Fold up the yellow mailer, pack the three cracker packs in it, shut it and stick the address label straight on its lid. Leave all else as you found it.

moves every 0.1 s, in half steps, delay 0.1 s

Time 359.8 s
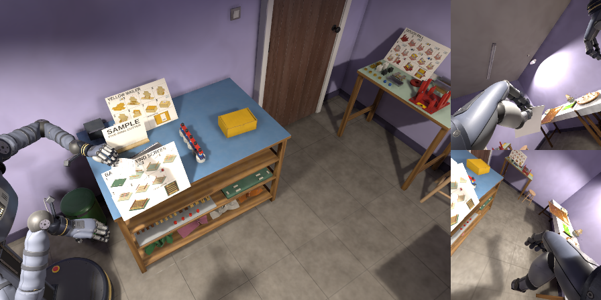C548 R371781386500600500596500529080t515499625i521595626m504594625r487595622l472595607e324784318 L374784477578547459458588522000t515460623i521449625m505448624r488451621l472451609e269795553

L498500502 B480502428
B481502432
B483501436
B485501441
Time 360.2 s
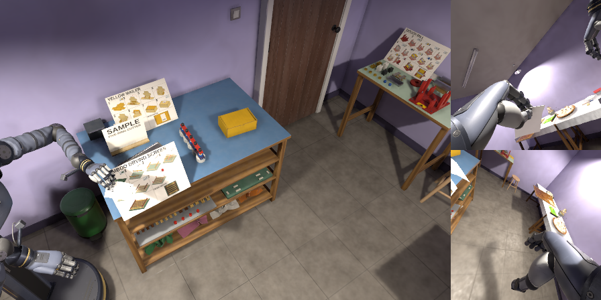C548 R351781359500600500600500507080t515499625i521595626m504594625r487595622l472595607e292784303 L374784447567547443464588531000t515460623i521449625m505448624r488451621l472451609e288795544

B486501446
B487501451
L500500502 B489501458
R500500502 B491501465
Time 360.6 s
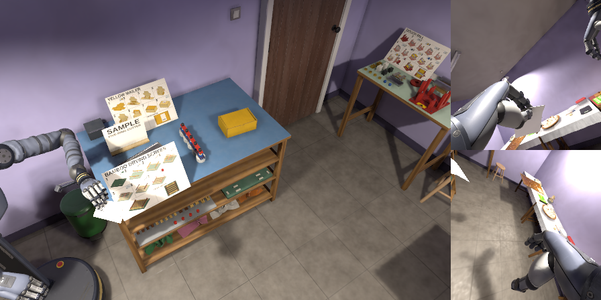C548 R334781342500600500600500491080t515499625i521595626m504594625r487595622l472595607e267784296 L370784425557547433470588536000t515460623i521449625m505448624r488451621l472451609e300795536

L501500504 B493501472
R503500504 B494501479
B496501487
R502500502 L500500502
